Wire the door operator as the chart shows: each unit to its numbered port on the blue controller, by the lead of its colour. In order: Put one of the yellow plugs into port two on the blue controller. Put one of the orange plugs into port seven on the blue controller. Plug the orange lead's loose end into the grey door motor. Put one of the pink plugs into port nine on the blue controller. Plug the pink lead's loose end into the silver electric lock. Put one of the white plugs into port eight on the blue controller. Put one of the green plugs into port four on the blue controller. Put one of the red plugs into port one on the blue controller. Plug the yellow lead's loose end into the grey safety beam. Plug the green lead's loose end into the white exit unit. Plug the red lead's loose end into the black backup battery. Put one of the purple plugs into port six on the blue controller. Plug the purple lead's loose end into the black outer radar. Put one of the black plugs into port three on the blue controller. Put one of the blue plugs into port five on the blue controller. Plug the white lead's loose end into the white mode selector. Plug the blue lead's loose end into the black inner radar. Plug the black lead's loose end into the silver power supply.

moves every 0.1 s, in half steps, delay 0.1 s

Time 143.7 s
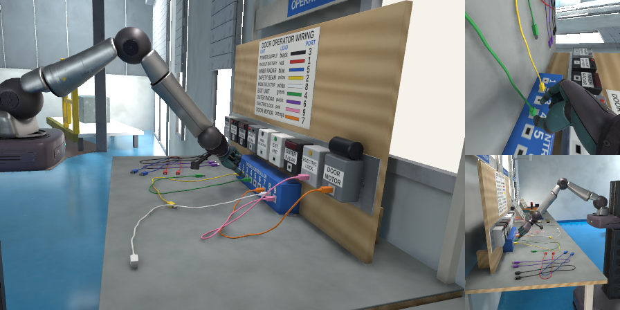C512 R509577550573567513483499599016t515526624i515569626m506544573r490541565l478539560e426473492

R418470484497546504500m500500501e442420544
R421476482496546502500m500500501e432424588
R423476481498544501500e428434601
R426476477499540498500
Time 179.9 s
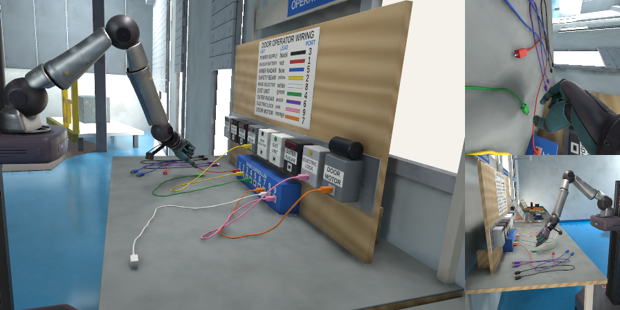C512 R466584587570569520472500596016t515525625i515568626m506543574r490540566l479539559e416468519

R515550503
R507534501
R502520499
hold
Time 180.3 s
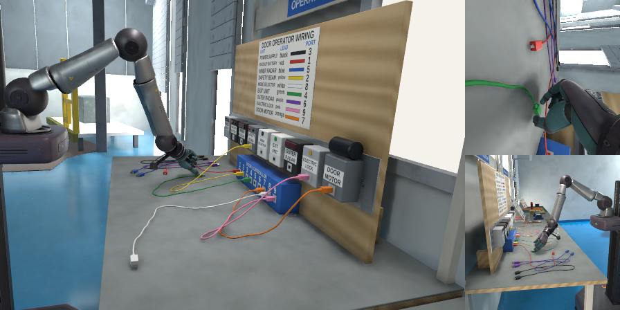C512 R468592588570568520472500596016t515525625i515568626m506543574r490540566l479539559e420474521

hold
R499498498
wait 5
R499496498
hold
hold
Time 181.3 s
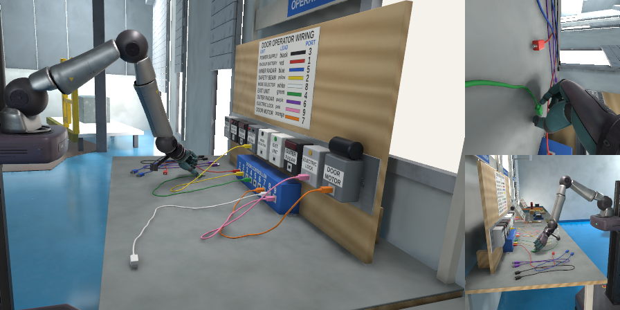C512 R469592588570568520472500596016t515525625i515568626m506543574r490540566l479539559e420474521

hold
Rt500506500i501494500
R499500498
Rt499506500i500494500
Rt499506500i500494500
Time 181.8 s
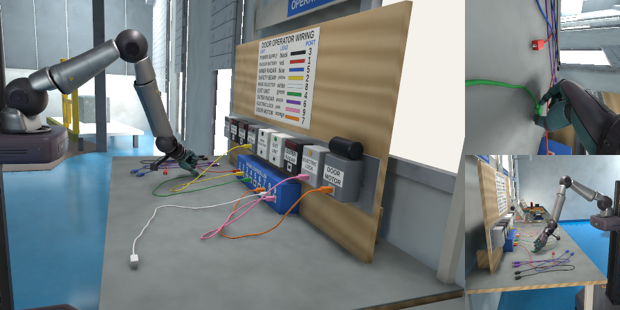C512 R469592588570568520472500596008t515530625i516563626m506543574r490540566l479539559e420474521

Rt500506500i500494500
Rt500504500i500498500
Rt501507497i501493497r500500499
Rt501513495i502486495m500500497r500500497l500501498
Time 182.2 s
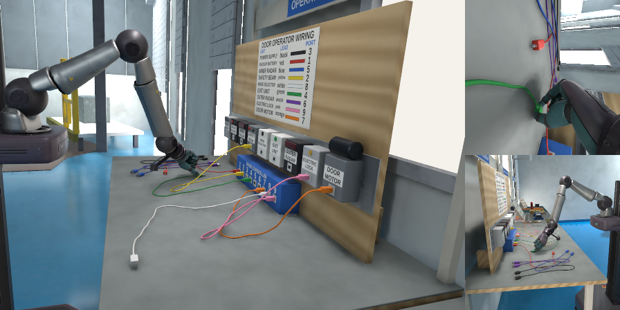C512 R469592588570568520472500596004t515533625i515561626m506543574r490540566l479539559e420474521

R497500499t502518493i503481493l501500497
Ri503483494m500500497r500500497l501500497
Rm500500497r500500497l501501498
Rm500500497r500500497l500500498
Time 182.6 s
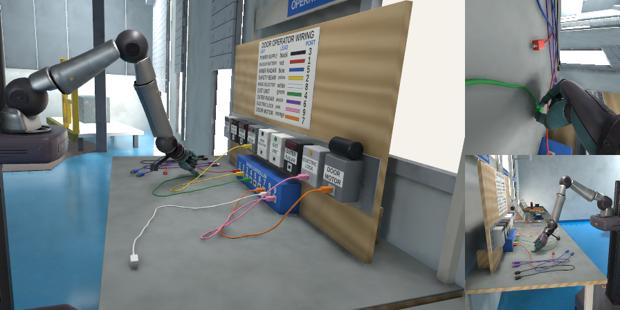C512 R469592588570568520472500596003t515534624i516559626m507544571r490540562l479539556e420475521

Ri503483493m500500497r500500497l500500498
hold
Rm500500497r500501497l500501498
hold
hold
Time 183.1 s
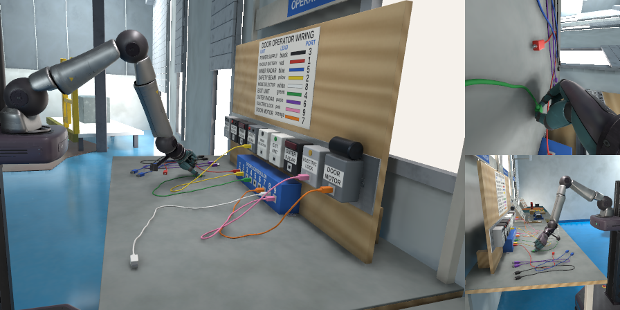C512 R468592588570568520472500596003t515534624i516559625m507544566r490541557l479540553e420475521

Ri503483494m500500497r500501499l500501498
R496486497
R493462495
R482436492m500501499r499501499l500501500
R465418487
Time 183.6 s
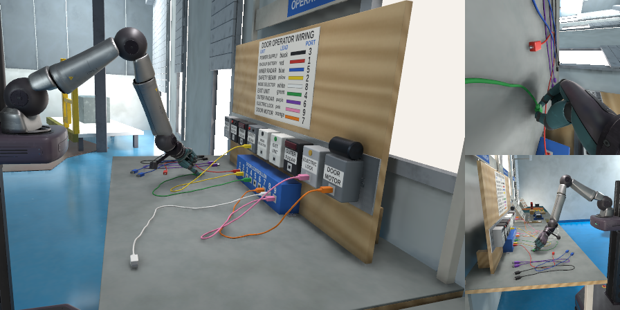C512 R467588587570568520472500596003t515534624i516560626m507544563r490542557l478541551e418470520

R446414482500498500500
R432418476
R425432475
R425448475500498500500
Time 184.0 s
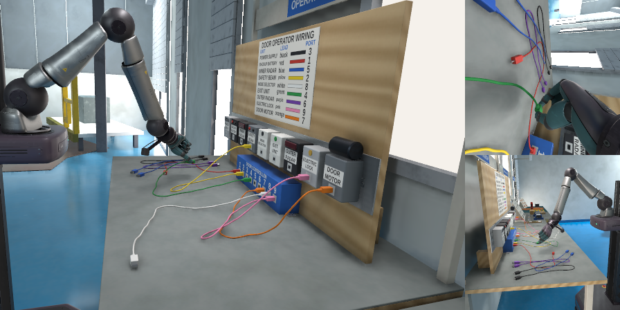C512 R458574584570568521471500596003t515534624i516560626m507545563r490542556l478542551e408457517

R441466480
R465482487
R484492493
hold
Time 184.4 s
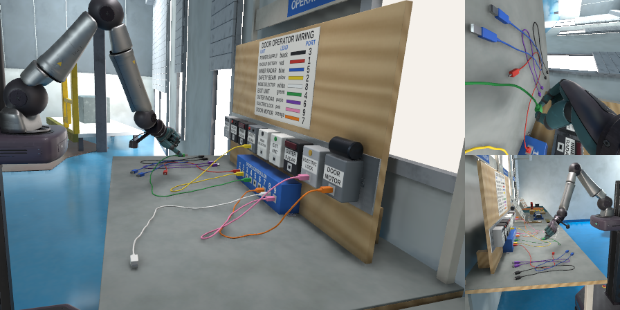C512 R450570582570568521471501596003t515534624i516560626m507545563r490542556l478542551e402452516

hold
hold
B504500500
B516500500
B532501500
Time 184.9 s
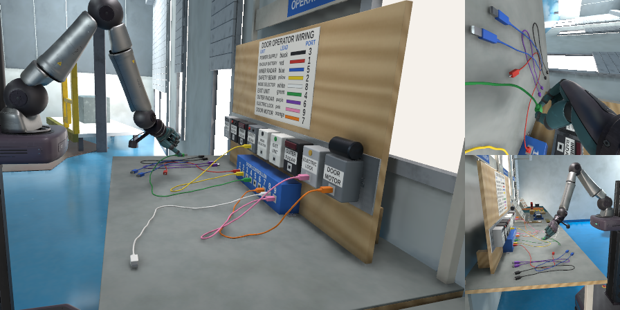C512 R451570582570568521471501596003t515534624i516560626m507545563r490542556l478542551e405452517

R505502502t503517494r500501499 B544501500
B548501501
B544500501
B533500500
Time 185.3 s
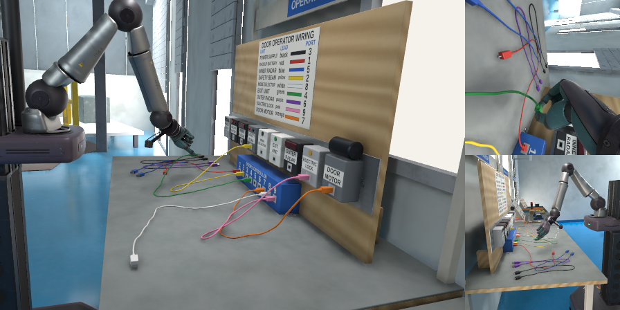C512 R469570588570568521470501596003t515534624i516560626m507545563r490543556l478542551e423452523

B516500500
hold
hold
hold
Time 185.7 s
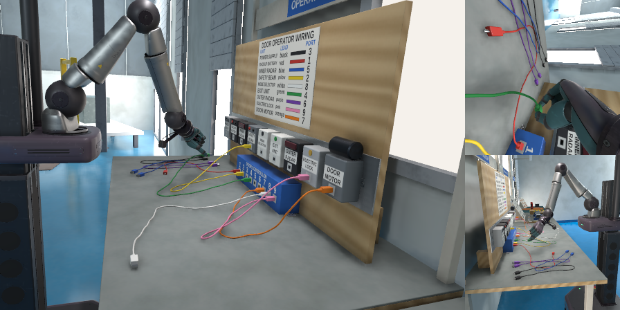C512 R474570590570568521470501595003t515534624i516560626m507545563r490543556l478542551e426451524

hold
hold
hold
hold
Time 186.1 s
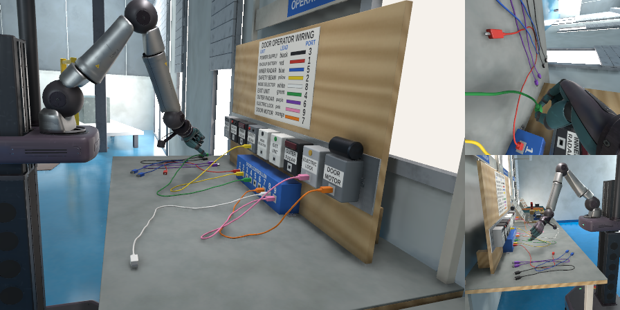C512 R474570590570568521470501595003t515534624i516560626m507545563r490543556l478542551e426452524

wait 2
R501498493
R508490468
R517478436
R530466401
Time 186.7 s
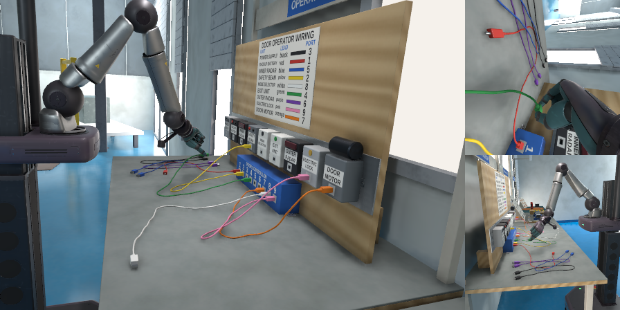C512 R475569588570568521470501595003t515534624i516560626m507545563r490543556l478542551e426451521

R539458376
R550454363
R558452356
R566452359
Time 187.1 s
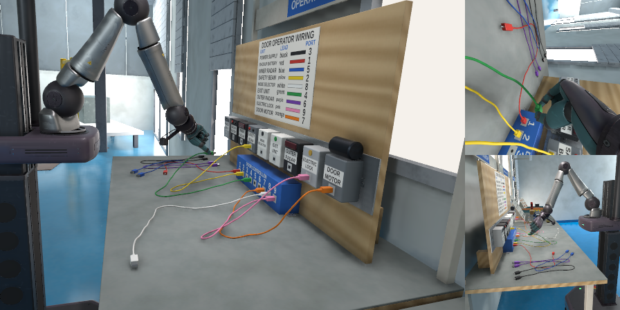C512 R482562568570568522470500595003t515534624i516560626m507545563r490543556l478542551e420447508

R571454360
R580454364
R587456368
R594458373
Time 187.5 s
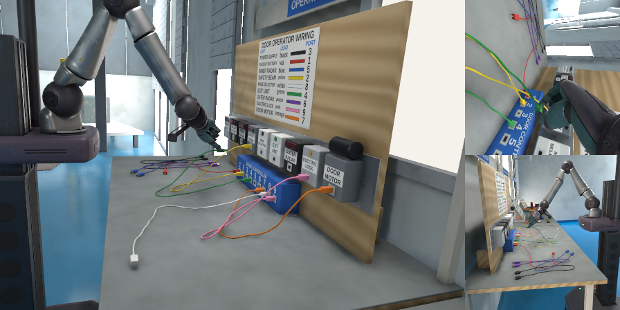C512 R494555545570568522470500595003t515534624i516560626m507545563r490543556l478542551e418446502

R600460379
R606464386
R609470399
R604480420
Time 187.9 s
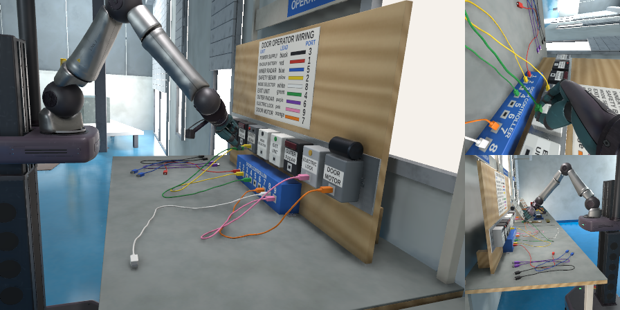C512 R511548525570568522470500595003t515534624i516560626m507545563r490543556l478542551e424451498

R592490442
R560496467
R529498486
hold
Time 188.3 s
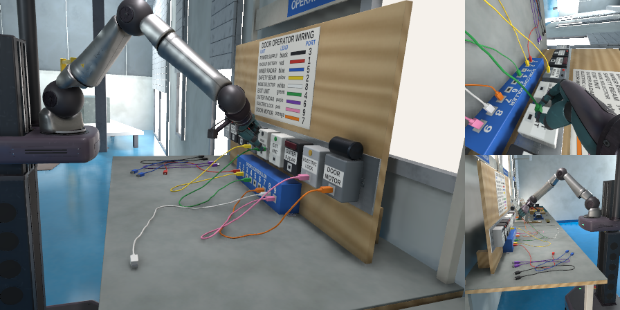C512 R525547516569569522470500595003t515534624i516560626m507545563r490543556l478542551e431458496

R500498500
hold
hold
hold
hold
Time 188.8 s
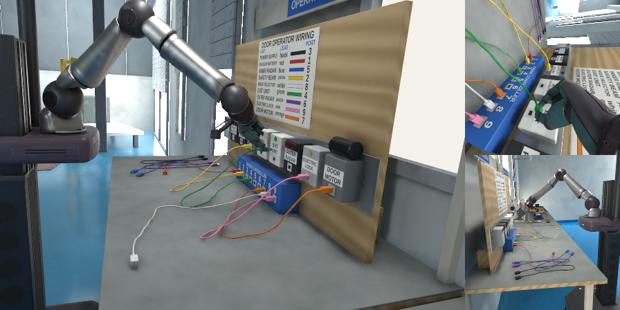C512 R526547516570568521470500595003t516534624i516560626m507545563r490543556l478542551e431459496

R498518501504498503500
R501536502505494504500t503516495i503482493e524534482
R506546503505494504500
R512542505504496503500
hold
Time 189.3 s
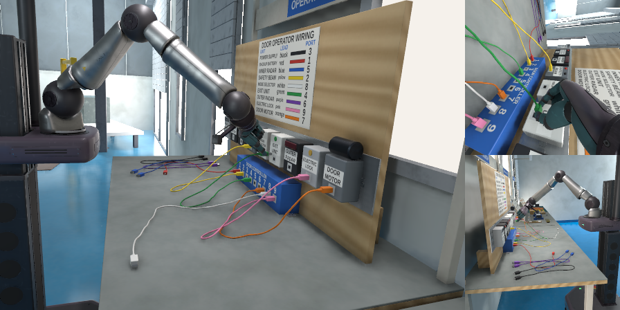C512 R527552516568569525468498595003t516534624i517559626m507545563r490543556l478542551e435464494

R505512504
hold
R498500501
hold
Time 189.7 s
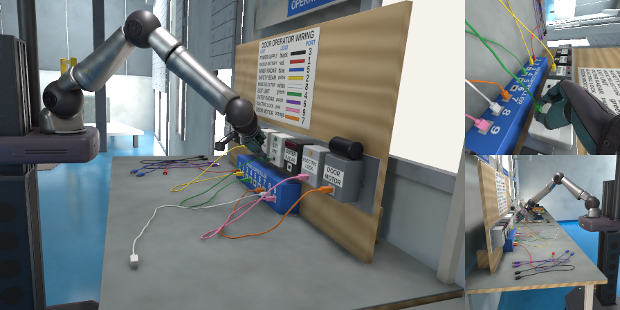C512 R528555517567569526467497595003t516534624i517559626m507545563r490543556l478542551e436465494

hold
hold
hold
R496498500
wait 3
R498498501
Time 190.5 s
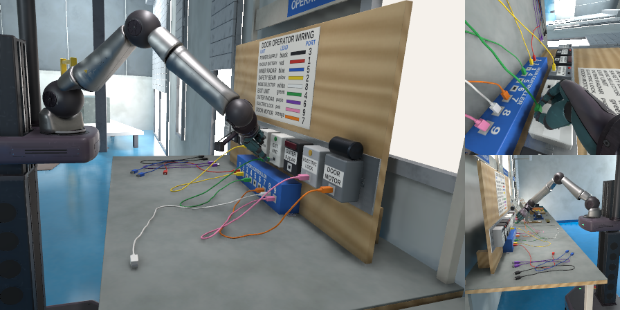C512 R528555517567569526468497595003t516534624i517559626m507545563r490543556l478542551e435465494

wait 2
R501498502
R504496503
R506496503
R509498504
R511498503
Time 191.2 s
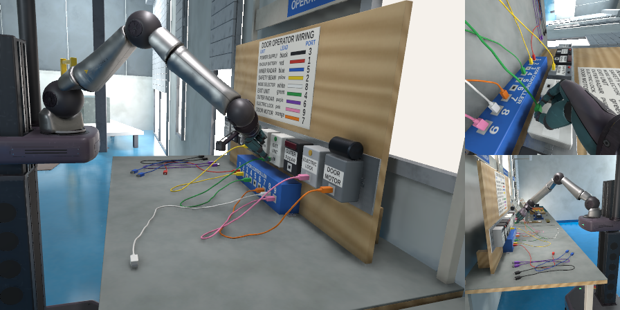C512 R529555517567569526467497595003t516534624i517559626m507545563r490543556l478542551e436466494

R512498505
R512498505
hold
hold
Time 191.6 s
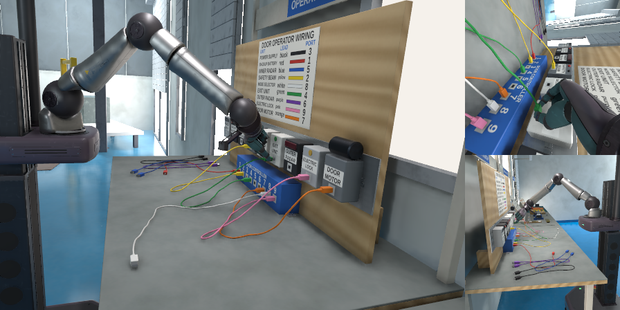C512 R530555518567569525467497595003t518534624i517559625m507545563r490543556l478542551e437467494

hold
R509498504499500498500t500521492i502479491
R511498503498500496500t502532486i505468484m500500501r500500501
R518498504t503535483i507465481
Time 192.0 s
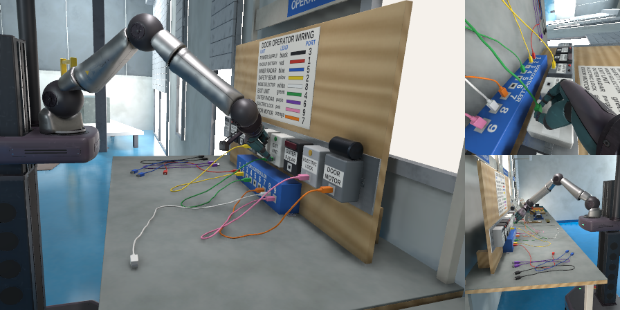C512 R531555518567569525467497594003t517534624i516559625m507545563r490543556l478542551e437467495

R523498505498502496500
R525498504i507465480r500500499
R528498505m500500499
Rt502535482
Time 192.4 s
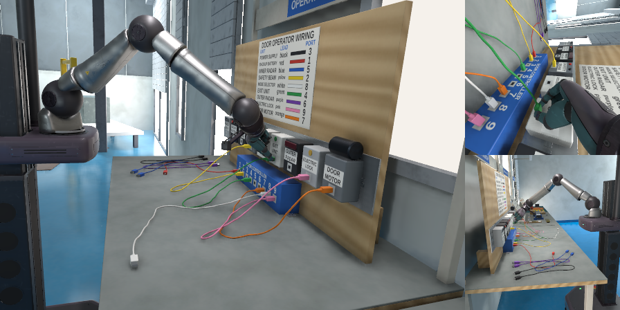C512 R533555518568569525467498595002t518536624i517559625m507545563r490543556l478542551e438469495

hold
R519498501
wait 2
R502498499
R489498497
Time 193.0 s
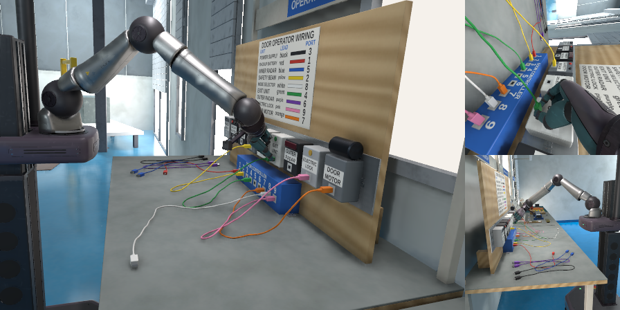C512 R533554518568569525467498594001t519536624i517560625m507545562r490543556l478542551e439469495

R487498498
R489498497
hold
hold
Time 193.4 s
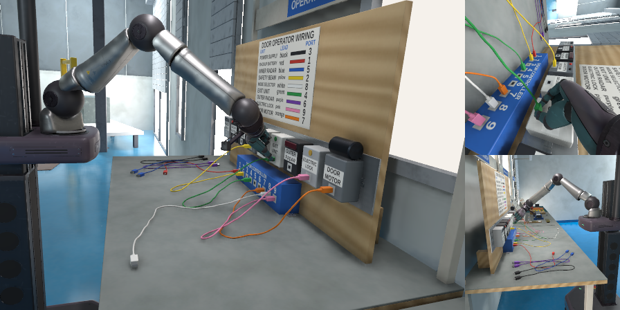C512 R532555518569569524468499595002t517536624i516560625m507545562r490543556l478542551e438467495

hold
R496498500
Rt504535482i507464481
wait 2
Rt502522491i504477490
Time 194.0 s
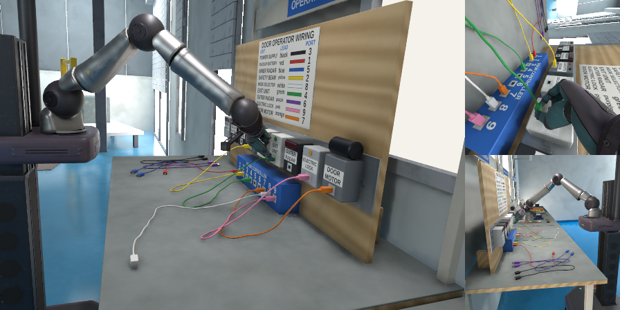C512 R532555518569569524468499595001t517536624i516560626m507545562r490543556l478542551e437467495

Rt500504499i500496499
Rt500498500i500502500
Rt500497500i499503500
R497498499t500492499i500507499m500500502r500499501l500499501
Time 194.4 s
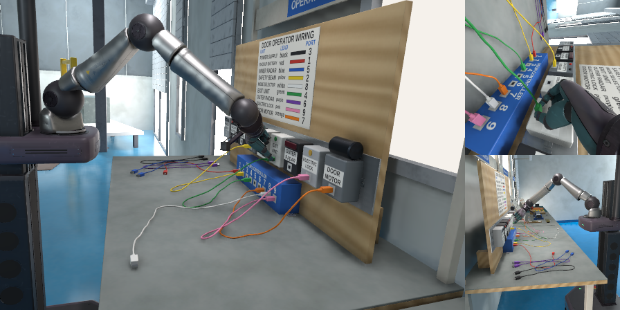C512 R532555518569569524468499595005t516534624i516563626m507545562r490543556l478542551e437467495

Rt499490500i499508499m500497504r500499502l500500503
Rt499493500i500504499m500500505r500498506l500499504
Ri500501500m500500506r500499504l501497504
R487494505500502500500t499500500m499500506l501498504
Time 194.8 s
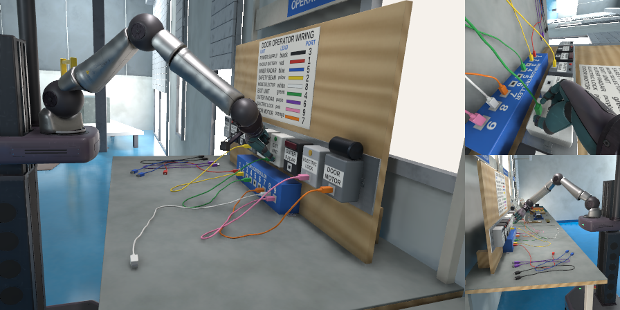C512 R532555518569569524468499595017t516525624i515569625m507543567r490541560l478541555e437467495

R462480519500508500500m499500506r500500502l501499504
R432470538500518500500m500500502
R405468564500534500500m500500502r500500502
R391476583500548500500r500500502
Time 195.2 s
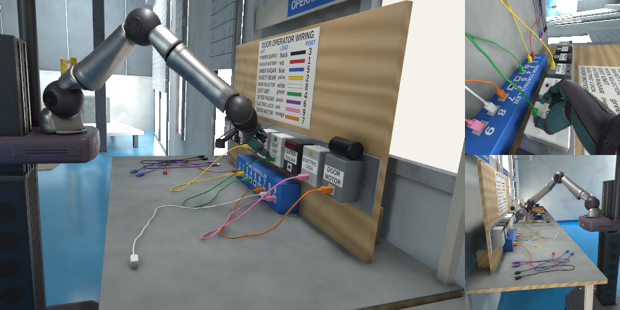C512 R526552521570569520474498597016t515525624i515569625m506543573r490541563l479539559e430457498

R389486589500552500500m500500502r500500502
R393494587498552501500r500500502e413428528
R400500580498548501500e429446528
R410506573498544501500r500499501e443460538
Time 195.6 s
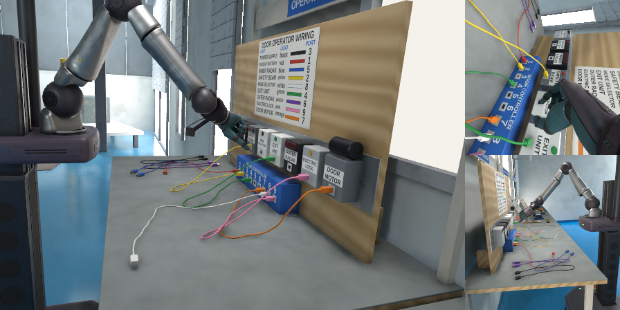C512 R509549535573568499503498600016t515525624i515569625m506543574r490541565l479539559e415444504

R417508569499540503500
R422510566499540503500
R425510567498540501500
R427510566500540500500
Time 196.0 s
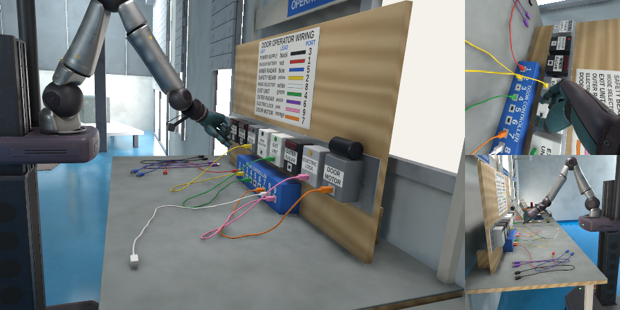C512 R496551546570569482526499596016t515525624i515569625m506543574r490540566l479539559e408439516

R428510565499542498500
R427512563500542500500
R427514566500544500500
R425516567500544500500
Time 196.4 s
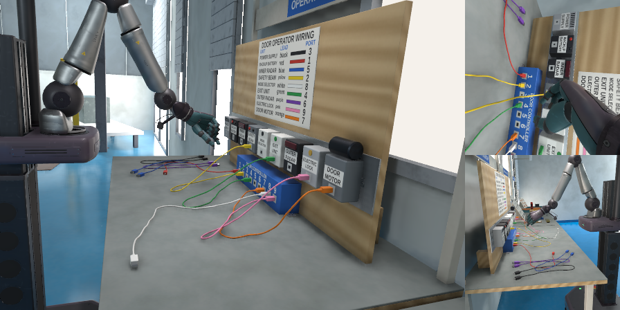C512 R483553557564569466548499588016t515525624i515569625m506543574r490540566l479539559e400437534

R422522573497546499500
R417526578497550499500e463524598
R411532583498554501500e472532598
R402538591500558500500
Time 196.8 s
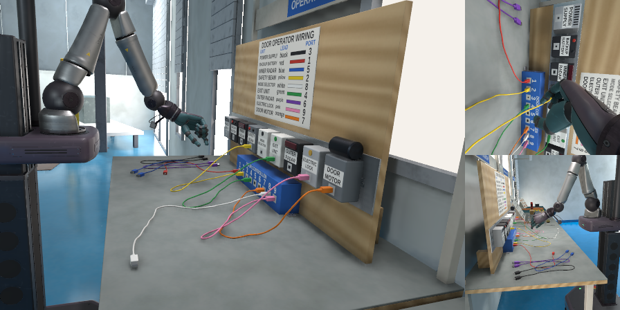C512 R471556569554568450569499573016t515525624i515569625m506543574r490540566l479539559e394441551

R396546597500562500500
R390554602498566501500
R390560599499568503500
R393564596499566503500
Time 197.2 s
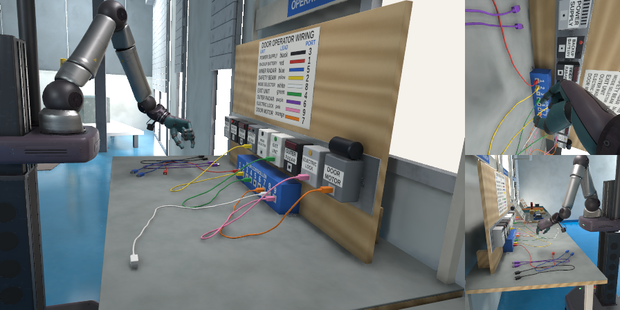C512 R453564585534568435589499545016t515525624i515569625m506543574r490540566l479539559e392451568

R403566585499560503500
R419564572499550503500
R439554552499536503500
R464534529500522500500
